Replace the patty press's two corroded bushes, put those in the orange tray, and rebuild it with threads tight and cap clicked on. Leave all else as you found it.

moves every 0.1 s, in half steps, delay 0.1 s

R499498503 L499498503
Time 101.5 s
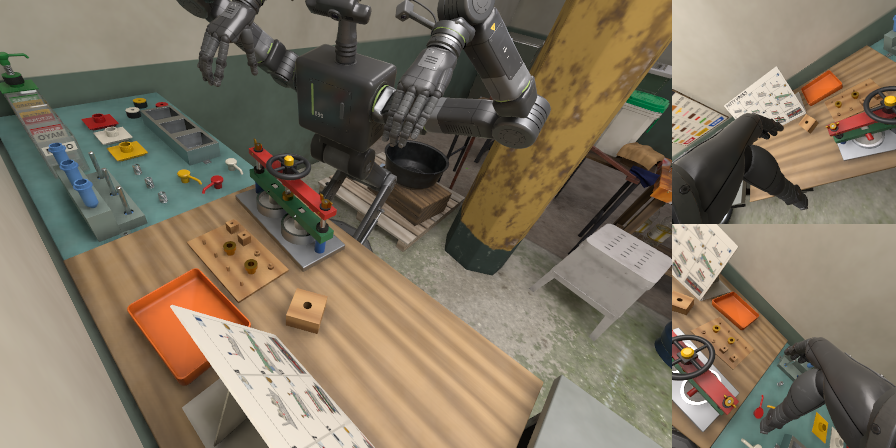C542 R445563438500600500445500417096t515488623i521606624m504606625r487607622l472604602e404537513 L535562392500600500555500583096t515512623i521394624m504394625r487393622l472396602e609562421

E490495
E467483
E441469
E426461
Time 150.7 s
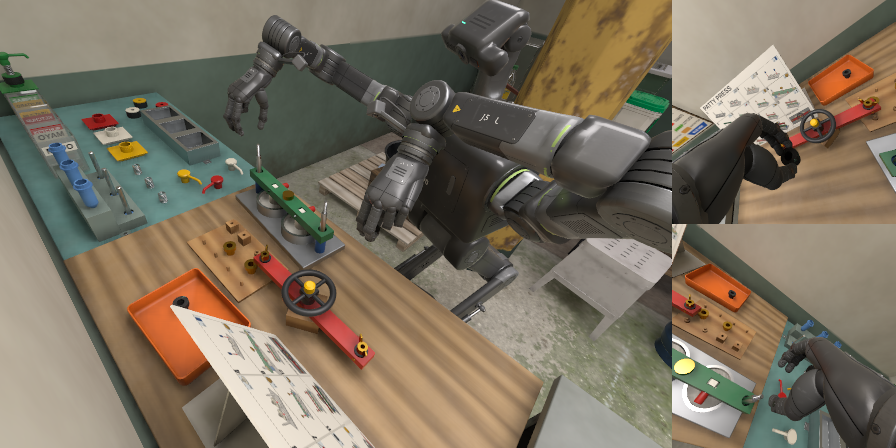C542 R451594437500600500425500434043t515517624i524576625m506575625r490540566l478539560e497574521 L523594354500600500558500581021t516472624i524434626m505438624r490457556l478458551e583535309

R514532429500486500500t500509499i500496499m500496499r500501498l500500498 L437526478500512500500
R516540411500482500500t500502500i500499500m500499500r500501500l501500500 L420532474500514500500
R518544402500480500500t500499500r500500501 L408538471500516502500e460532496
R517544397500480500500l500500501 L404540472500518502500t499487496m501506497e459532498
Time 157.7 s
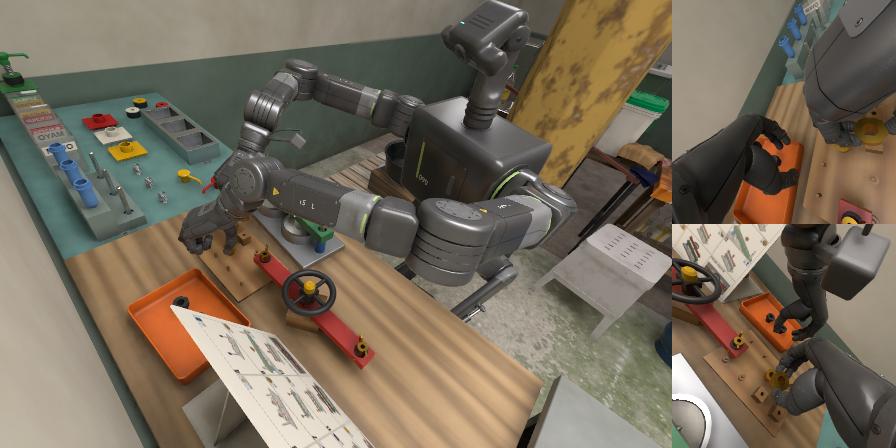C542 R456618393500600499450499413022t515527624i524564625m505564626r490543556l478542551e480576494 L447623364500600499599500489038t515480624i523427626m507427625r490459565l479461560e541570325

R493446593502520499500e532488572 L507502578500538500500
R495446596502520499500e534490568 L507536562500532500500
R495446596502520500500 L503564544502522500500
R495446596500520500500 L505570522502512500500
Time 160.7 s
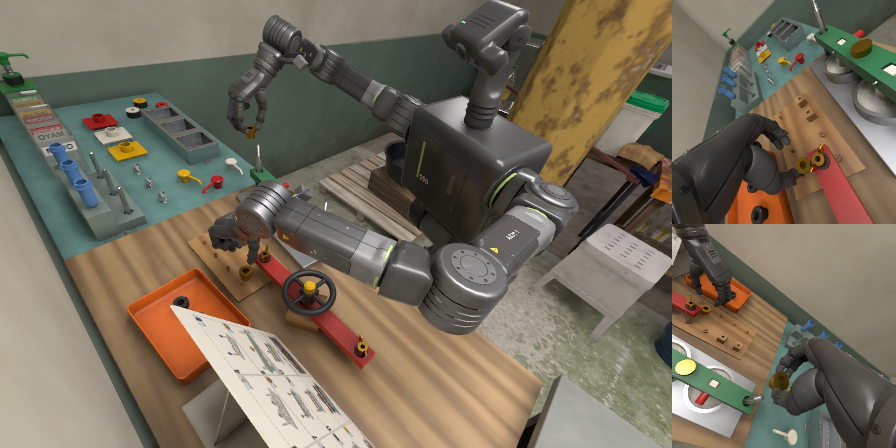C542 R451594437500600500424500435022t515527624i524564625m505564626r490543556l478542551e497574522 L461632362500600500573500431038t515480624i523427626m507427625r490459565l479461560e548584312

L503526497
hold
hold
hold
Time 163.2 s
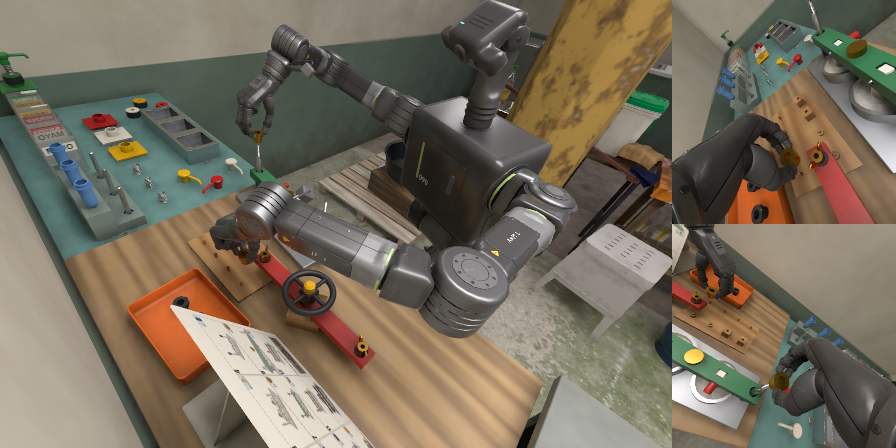C542 R455598441499600498424498435022t514527624i524564625m505564626r490543556l478542551e501577527 L462624362500600500574500432022t516473624i524435625m506437625r491459558l479460553e549578312

L540446520500470500500r499499499l500499499
L547460526500464500500
L549464527501460502500
Rt502513497m501492497 L551466527501460502500r500499499l500499499
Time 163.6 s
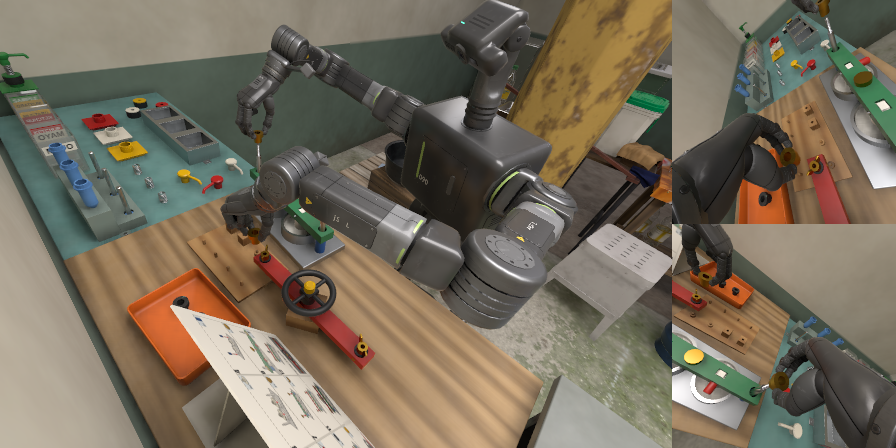C542 R455598441499600498424498435022t514527624i524564625m505564626r490543556l478542551e501577526 L469614366500600499586500449022t516473624i524435625m506437625r490458556l478459552e555568309

L551466525502460500500e523442500
L549466525500460500500
L549466527500460500500
L550468529500460500500
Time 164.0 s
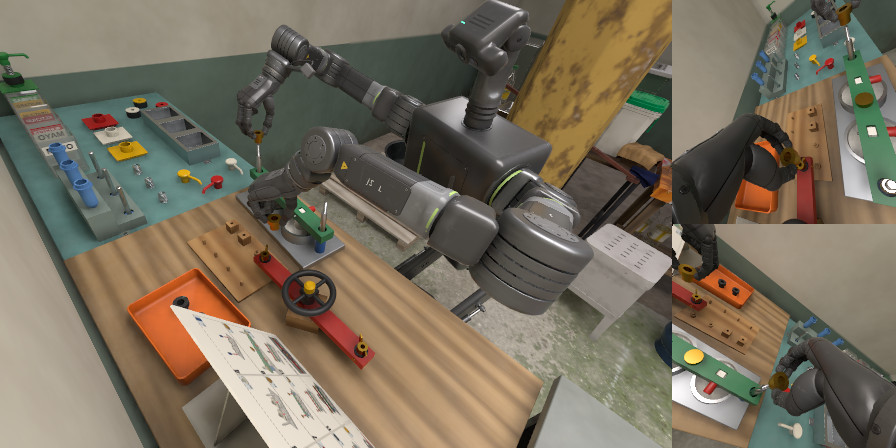C542 R455598441499600498424498435022t515527624i524564625m507564625r490543556l478542551e501577526 L478607372499600500596501474022t516473624i524435625m506437625r490457556l478458551e559557310

L551466527502460499500
L549466527502458500500
L549466527500458500500e506444532
L551466527500460500500
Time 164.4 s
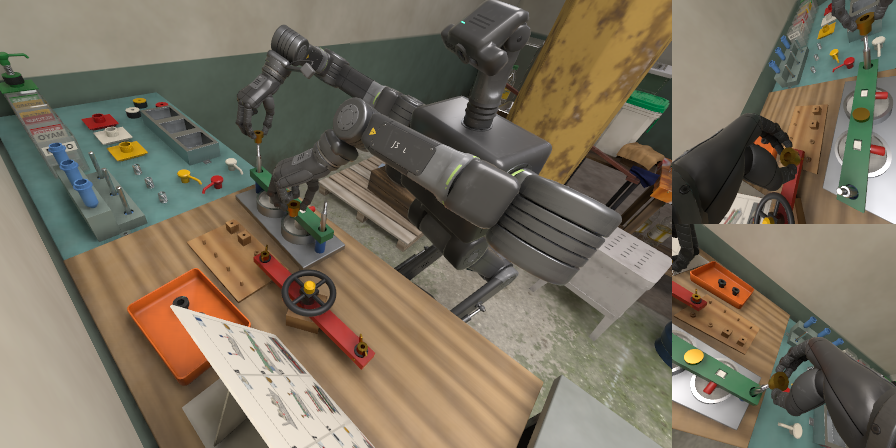C542 R455598441499600498424498435022t515527624i524564625m507564625r490543556l478542551e501577526 L487601377498600500600502501022t516473624i524435625m506437625r490457556l478458551e561547314

L551466525500460500500
L549466525500460500500
L548470524500462500500
L544482523500466500500
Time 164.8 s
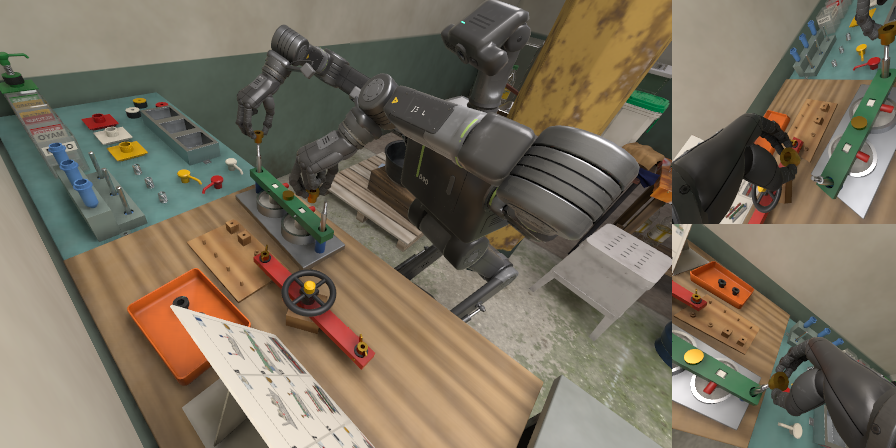C542 R455598441499600498424498435022t515527624i524564625m507564625r490543556l478542551e501577526 L497595382498600499596502528022t516473624i524435625m506437625r490457556l478458551e562538321

L538496520500470500500
L526514513500480500500
L513528505e491498512
L506524500500498500500e494500507
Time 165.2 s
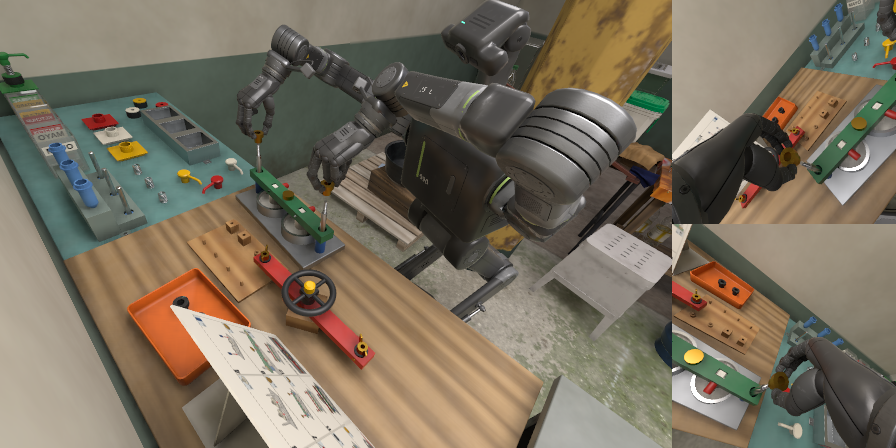C542 R455598441499600498424498435022t515527624i524564625m507564625r490543556l478542551e501577526 L503596386498600499590502544022t516473624i524435625m506437625r490457556l478458551e560534326

L502510499
hold
hold
hold
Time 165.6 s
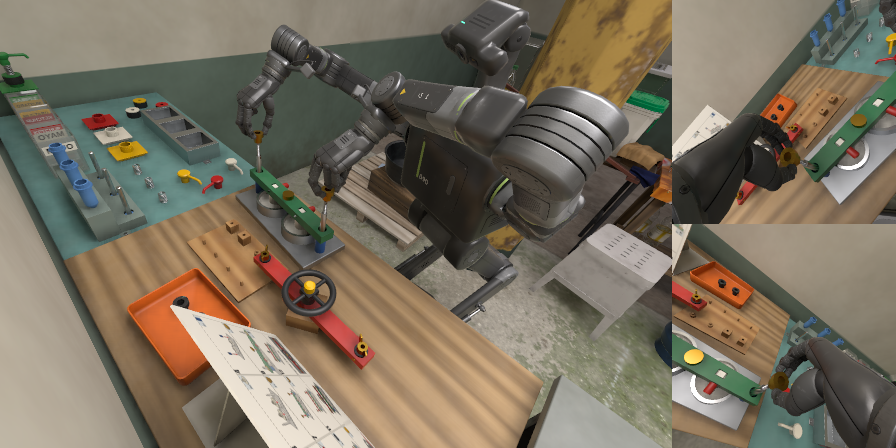C542 R455598441499600498424498435022t515527624i524564625m507564625r490543556l478542551e501577526 L503598386498600499590502544022t516473624i524435625m506437625r490457556l478458551e560534327

R502508499 L501506496
R504518499502500500500 L501518496502500499500
R504532499 L501532496
R502538499t502514497m499492497 L502540499
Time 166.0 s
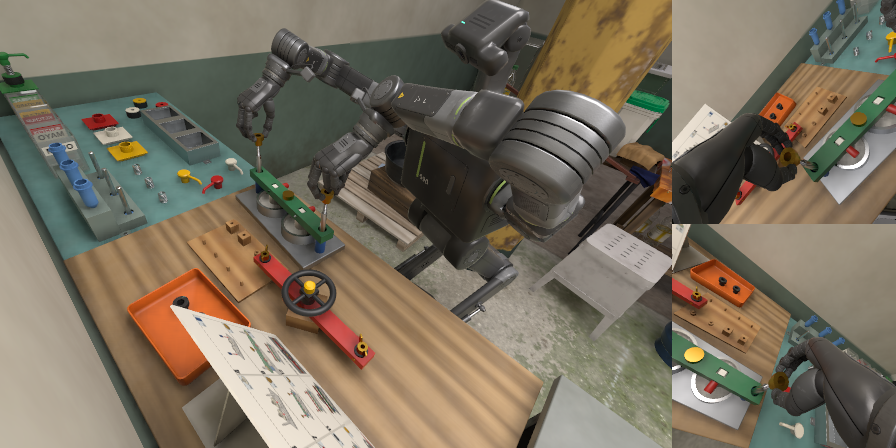C542 R455602441499600499424499435022t515527624i524564625m507564625r490543556l478542551e501578527 L503602386499600500590501544022t516473624i524435625m506437625r490457556l478458551e559536326

R502542499 L502544499i498508498
R502542500 L502544499
R504544499 L504544499
R504542499 L504544499
